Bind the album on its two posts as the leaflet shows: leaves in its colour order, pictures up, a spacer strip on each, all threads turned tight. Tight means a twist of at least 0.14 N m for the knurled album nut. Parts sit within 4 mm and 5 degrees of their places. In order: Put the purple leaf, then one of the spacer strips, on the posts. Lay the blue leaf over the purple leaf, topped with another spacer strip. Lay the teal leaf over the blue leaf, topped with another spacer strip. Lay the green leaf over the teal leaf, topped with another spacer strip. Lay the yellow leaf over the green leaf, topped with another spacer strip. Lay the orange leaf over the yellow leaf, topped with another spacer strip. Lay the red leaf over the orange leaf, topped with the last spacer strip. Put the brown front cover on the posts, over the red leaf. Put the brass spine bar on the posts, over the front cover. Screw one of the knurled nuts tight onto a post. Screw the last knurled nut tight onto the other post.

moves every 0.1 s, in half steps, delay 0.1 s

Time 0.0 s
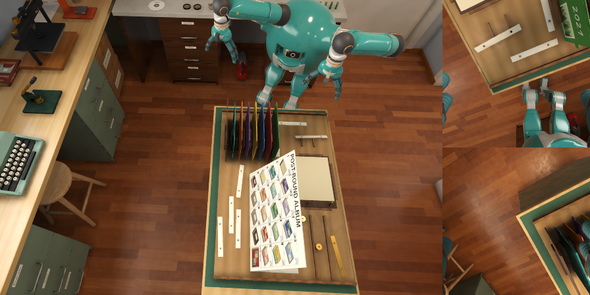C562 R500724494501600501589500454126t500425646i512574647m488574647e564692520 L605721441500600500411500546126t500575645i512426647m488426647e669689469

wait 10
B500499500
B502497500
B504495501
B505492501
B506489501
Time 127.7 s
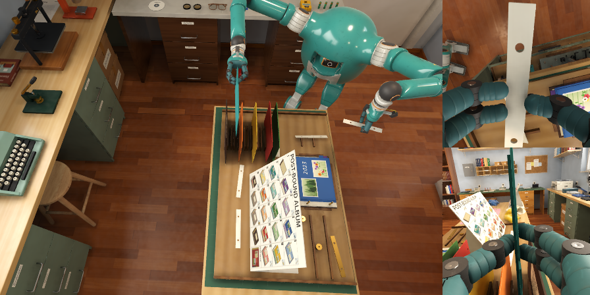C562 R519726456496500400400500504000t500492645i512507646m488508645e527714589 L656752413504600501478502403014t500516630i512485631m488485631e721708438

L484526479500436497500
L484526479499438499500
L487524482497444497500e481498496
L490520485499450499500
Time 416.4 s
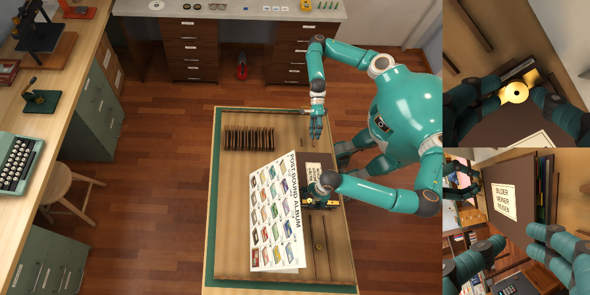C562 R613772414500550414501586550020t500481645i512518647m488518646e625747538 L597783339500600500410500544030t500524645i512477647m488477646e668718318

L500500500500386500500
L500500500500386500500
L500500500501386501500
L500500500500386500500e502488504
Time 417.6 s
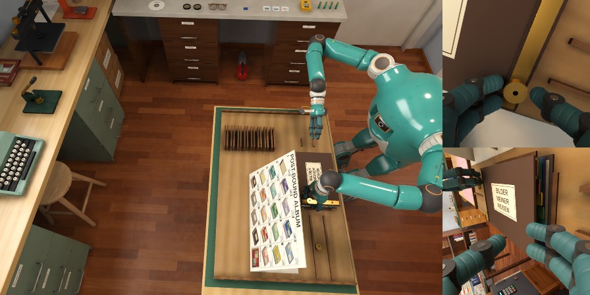C562 R613772414500550414501586550020t500481645i512518647m488518646e625747538 L597783339500600500548500412023t500520645i512481647m488480646e668714320

L500502500500468500500t500495500i500506500m500505500
Lt500495500i500506500m500505500
Lt500500499i500506500m500505500
L500500500500500500500t500497499i500503499m500501500
Lt500493497i500505497m500503498
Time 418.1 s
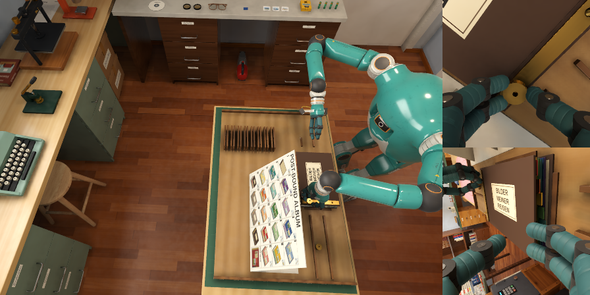C562 R613772414500550413501586550020t500481645i512518647m488518646e625747538 L597783339500600500560500420017t500519646i512486648m488485647e668713320

L500500500500502500500t500488496i500507496m500506497
L500500500500538500500t500487495i500509496m500507497
L500500500500584500500
L500498500500610500500t500489496
L500498500500616500500e500506497
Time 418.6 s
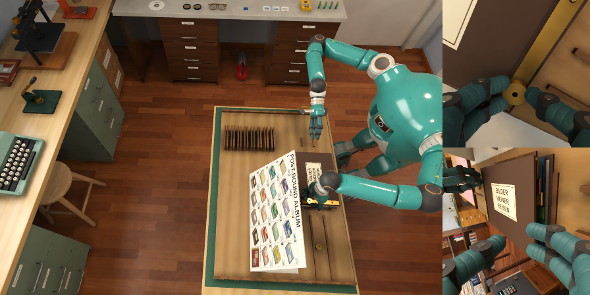C562 R613772414500550414501586550020t500481645i512518647m488518646e625747538 L597784339500600500524500403014t500517645i512486647m488485646e668714319

L500500500500618500500
L501500501500616500500
L501498501499616501500
L501498501499616501500
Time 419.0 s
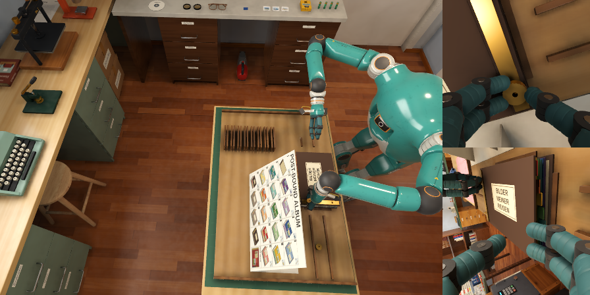C562 R613772414500550414501586550020t500481645i512518647m488518646e625747538 L596784339500600500442500419015t500517645i512486647m488485646e668716319

L501498501499618499500e501506499
L501500501499616499500
L503500500500616500500
L503498500500616500500e503502497
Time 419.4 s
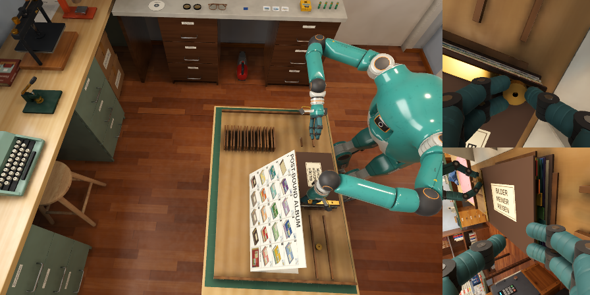C562 R613772414500550413501587550020t500481645i512518647m488518646e625747538 L596784339500600500400500491014t500517645i512486647m488485646e668719318

L501498499500618500500
L501498499500616500500
L501500499500616500500
L501500499499614501500
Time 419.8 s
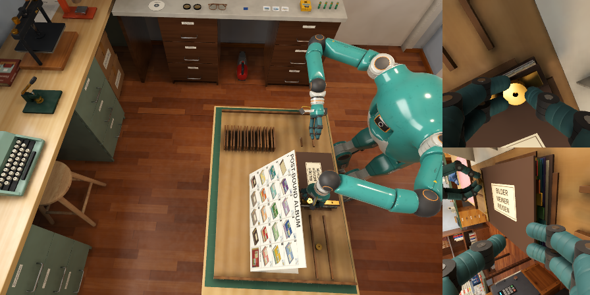C562 R613772414500550414501586550020t500481645i512518647m488518646e625747538 L596784339500600500428500570014t500517645i512486646m488485646e668720318

L501498499499578501500e501500499
L501498499500532500500
hold
hold
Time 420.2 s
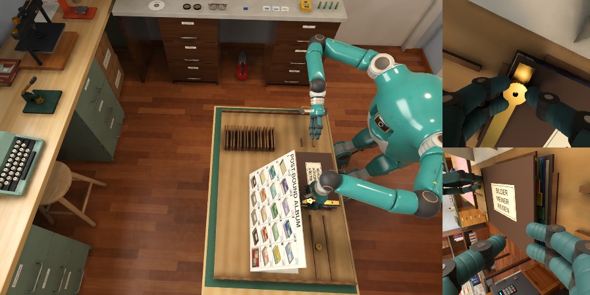C562 R613772414500550413501586550020t500481645i512518647m488518646e625747538 L596784339500600500467500594014t500517645i512486646m488485646e668720317

L501500499499524499500
L501500499499548499500t500482492i500513495m500511496
L501500499500558500500t500474487i500519492m500517493
L500500497500558500500i500520491m500518492
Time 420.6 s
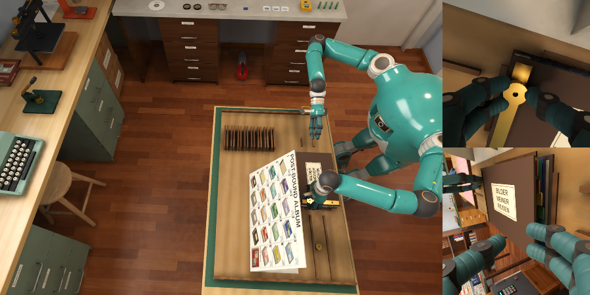C562 R613772414500550413501587550020t500481645i512518647m488518646e625747538 L597784339500600500489500599014t500517645i512486646m488486646e668721317

L500500497499558501500
L500500497499560501500
L500500497500560500500t500474487e504498498
L500500497500556500500
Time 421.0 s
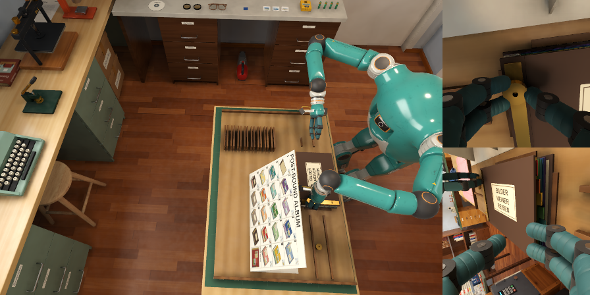C562 R613772414500550413501587550020t500481645i512518647m488518646e625747538 L597784339500600500531500595013t500517645i512487646m488487646e668722317

L500500497500536500500
Li500522490m500515493
Li500523490m500512495
hold
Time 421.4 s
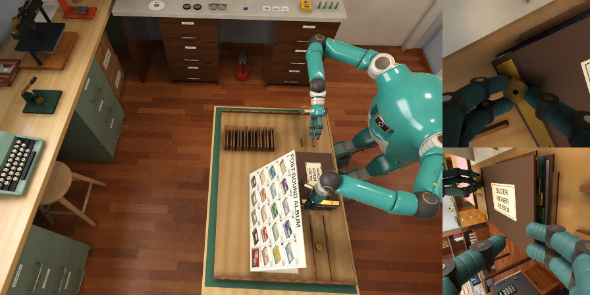C562 R613772414500550414501586550020t500481645i512518647m488518646e625747538 L597784339500600500550500586012t500517645i512485647m488490645e668722317

L496500502500502500500
L496500502500512500500
L496500502500522500500
L496500502500528500500
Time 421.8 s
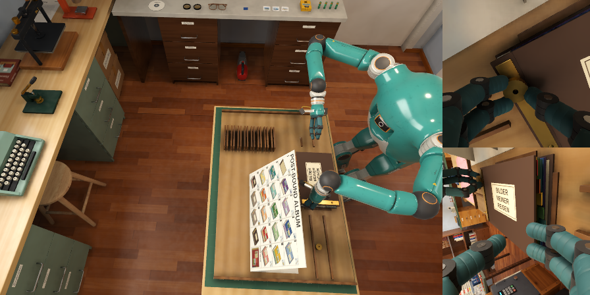C562 R613772414500550414501586550020t500481645i512518647m488518646e625747538 L597784339501600500557500582012t500516645i512484647m488491645e668722317

L496500502501528501500
L496500502501518501500t500474486i500524489m500509496
hold
Li500525489m500507497
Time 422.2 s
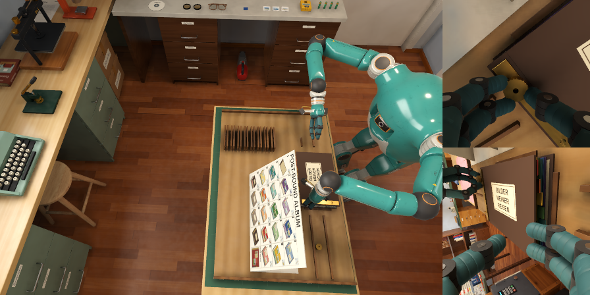C562 R613772414499550414501586550020t500481645i512518647m488518646e625747538 L597784338500600500567500574013t500517645i512483647m488491645e668723317

hold
Lt500480491i500520492m500505498
Lt500493498i500507498m500502499
Lt500501500i500499500m500499500
Lt500502500i500498500m500498500
L496500504t500503500i500497500m500497500
Lt500503500i500496500m500496500
Lt500507500i500494500m500488501
Lm500486501
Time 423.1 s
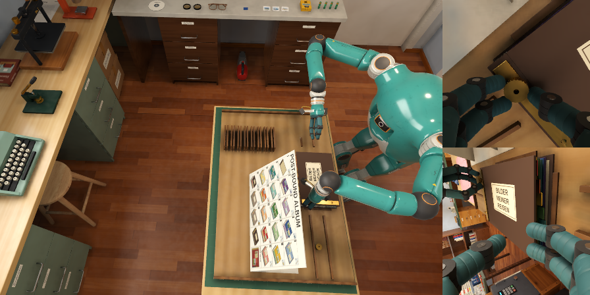C562 R613772414500550414501586550020t500481645i512518647m488518646e625747538 L597784339500600500568500574021t500521646i512480647m488487645e668723317

Lt500503500m500487501
Lm500495501
L500498500
L499484501i500500499m500502500
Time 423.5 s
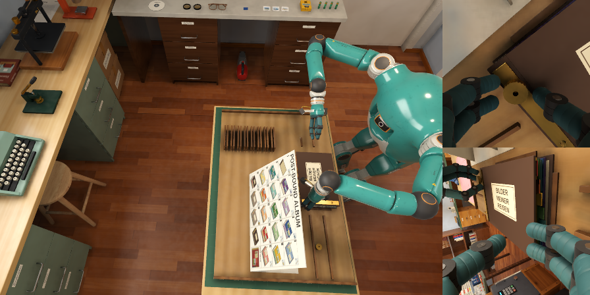C562 R613772414500550414501586550020t500481645i512518647m488518646e625747538 L597784339500600500568500574033t500525646i512476647m488474646e668722317

L499466501
L497460503m500501500
L499464501
L499478501
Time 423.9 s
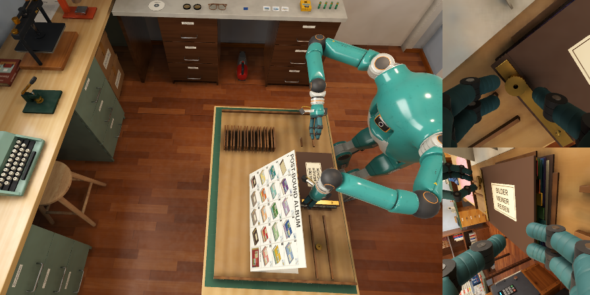C562 R613772414500550413501587550020t500481645i512518647m488518646e625747538 L596777339500600500568500574032t500525646i512476646m488476646e668720318

hold
hold
L503502476500486500500t500499500
L508506450500470500500t500496499i500502500m500503500
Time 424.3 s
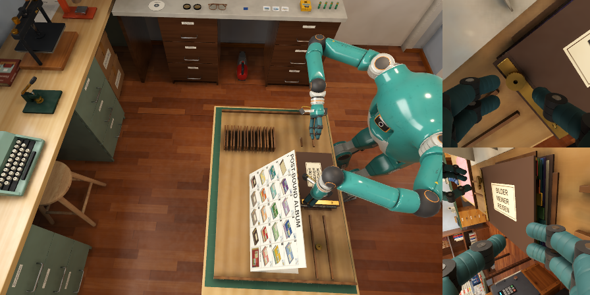C562 R613772414500550414501586550020t500481645i512518647m488518646e625747538 L596775339500600500567500574032t500525646i512476646m488476647e668720317

L513510425500454500500t500499500i500501500m500501500e526500481
L515512407500444500500e526498481
L516510398500438500500
L519512395500436500500t500501500
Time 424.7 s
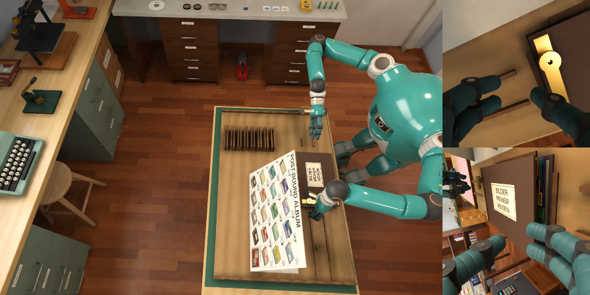C562 R613772414500550413501587550020t500481645i512518647m488518646e625747538 L599777322500600500536500593029t500523645i512477646m488477647e674720313

L519514395497436500500
L516514400497440500500
L513516419500452500500
L511520439500464500500
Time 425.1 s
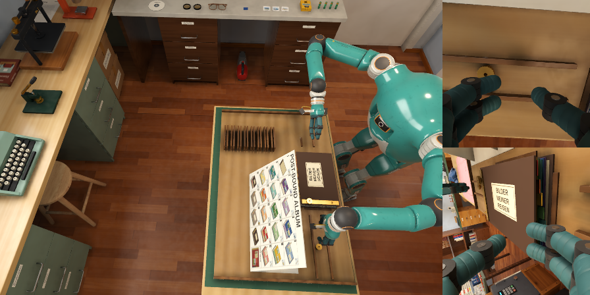C562 R613772414499550414501586550020t500481645i512518647m488518646e625747538 L603780300500600500492500600030t500524645i512477646m488477647e676723311

L507530466499478501500
L502536489
L500526497
hold
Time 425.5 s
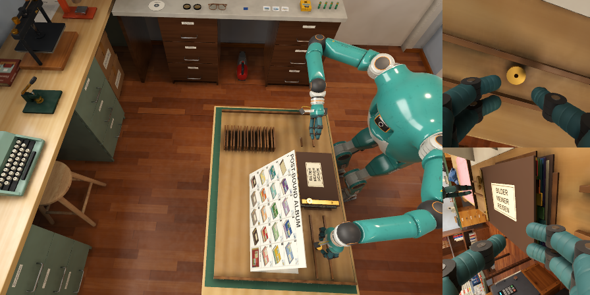C562 R613772414500550414501586550020t500481645i512518647m488518646e625747538 L604786294500600500478500598030t500524645i512477646m488477647e677725310

hold
hold
L499516501
L497530503501500499500
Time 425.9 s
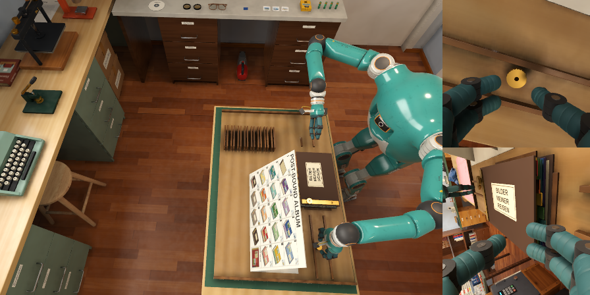C562 R613772414500550413501587550020t500481645i512518647m488518646e625747538 L604788294500600500478500598030t500524645i512477646m488477647e677726310

L497532503
L497524500
L499520499
L499518499
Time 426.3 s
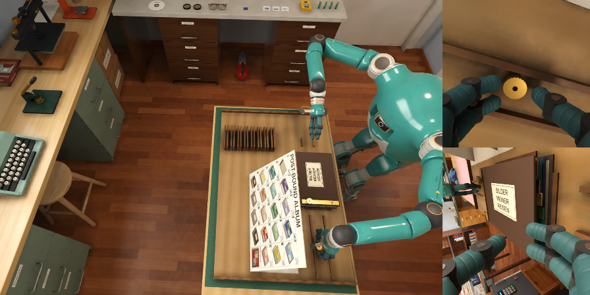C562 R613772414500550414501586550020t500481645i512518647m488518646e625747538 L603794294500600500478500598030t500524645i512477646m488477647e676728310

L500512500
hold
L500504500
Lt500496500i500503500m500504500
Lt500495500i500504500
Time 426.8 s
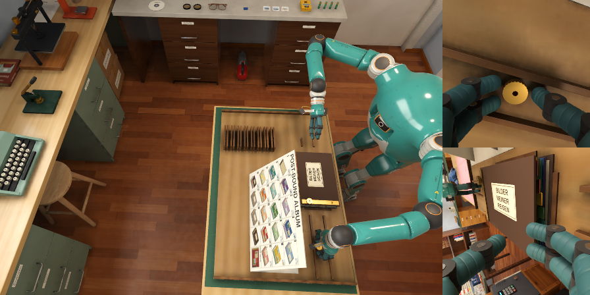C562 R613772414500550413501587550020t500481645i512518647m488518646e625747538 L603795294500600500478500598029t500524645i512477646m488477646e675729310

hold
Lt500495500i500504500m500504500
Lt500495500i500504500m500504500
Lt500495500i500504500m500504500
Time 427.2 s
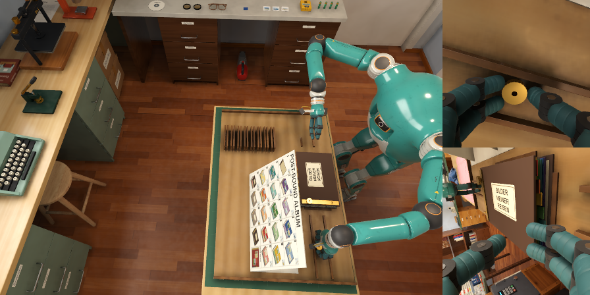C562 R613772414500550413501587550020t500481645i512518647m488518646e625747538 L603795294500600500479500598020t500519646i512482646m488482646e675729310

Lt500495500i500499500m500504500
Lt500500499i500499500m500504500
L501504499499500499500t500501499m500504500
Lt500494498i500505499m500503499
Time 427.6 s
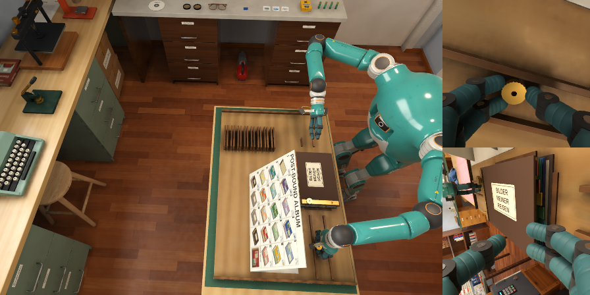C562 R613772414500550413501587550020t500481645i512518647m488518646e625747538 L603795294500600500479500598018t500518645i512481646m488485646e675729310

Lt500483494i500512497m500509497
Lt500474488i500518493m500515493
Lt500474487i500520492m500519492
L500496500m500519491
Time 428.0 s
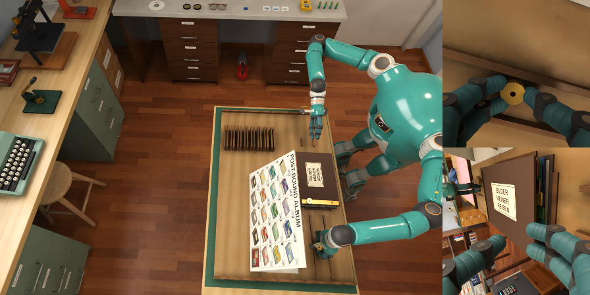C562 R613772414500550413501587550020t500481645i512518647m488518646e625747538 L603795294500600500479500598013t500514644i512483646m488486646e675729310

L500488500i500521491
L500480500t500477488
L501476499m500519491
L500470500
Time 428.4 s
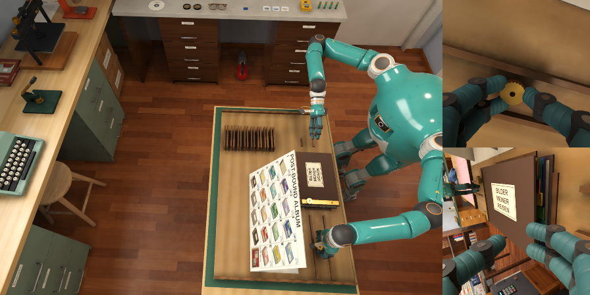C562 R613772414500550413501587550020t500481645i512518647m488518646e625747538 L603792294501600500479500598012t500514644i512483646m488486646e676728310

L500466500
L500476500e499482504
Le500490503
hold
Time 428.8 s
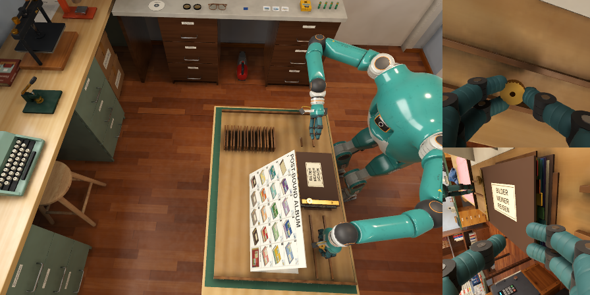C562 R613772414500550413501587550020t500481645i512518647m488518646e625747538 L603787294500600500479500598012t500514644i512483646m488486646e676725311

hold
L502480504500492500500
L503462511500480500500
L506462520500464500500
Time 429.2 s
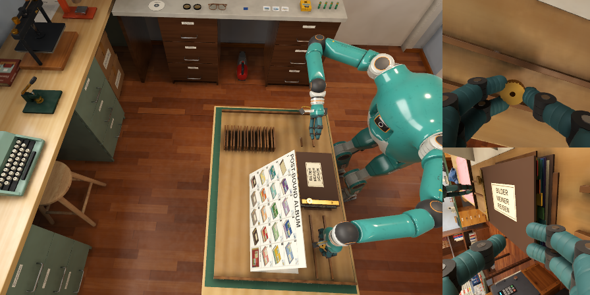C562 R613772414500550413501587550020t500481645i512518647m488518646e625747538 L604783295500600500472500596012t500514644i512483646m488486646e676723311

L511474526500450500500
L512484531500440500500
L511490532501438499500
L513492534501436499500
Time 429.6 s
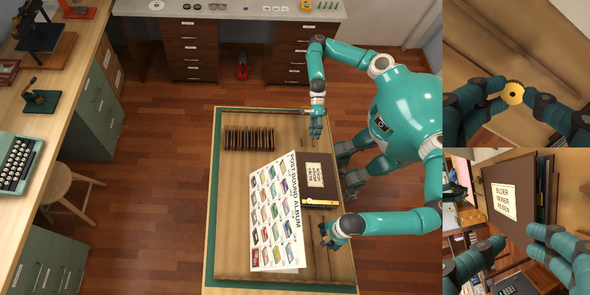C562 R613772414500550413501587550020t500481645i512518647m488518646e625747538 L606779301501600500436500577012t500514644i512483646m488486646e680721309

L513492534500436500500
L513492534501436501500e515486495
L513492534501436501500e514484497
L513492534501438499500
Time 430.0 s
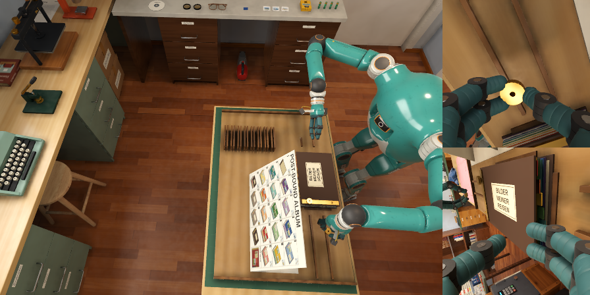C562 R613772414500550413501586550020t500481645i512518647m488518646e625747538 L609777309500600500408500539012t500514644i512483646m488486646e683718308

L513492534501438499500
L513492534501436499500
L513490534500436500500
L513490534500436500500
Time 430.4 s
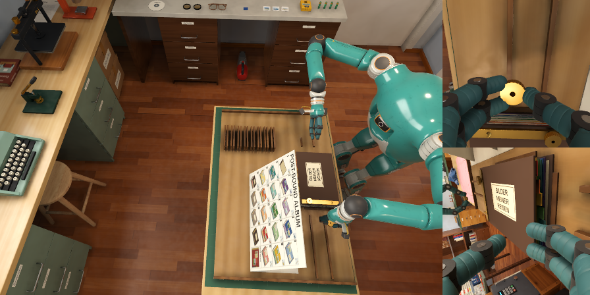C562 R613772414500550414501586550020t500481645i512518647m488518646e625747538 L611775316500600500400500493012t500514644i512483646m488486646e685717308

L511492532501436499500
L512492531501436499500
L514492532500438500500e506484503
L513492534500438500500e506486503
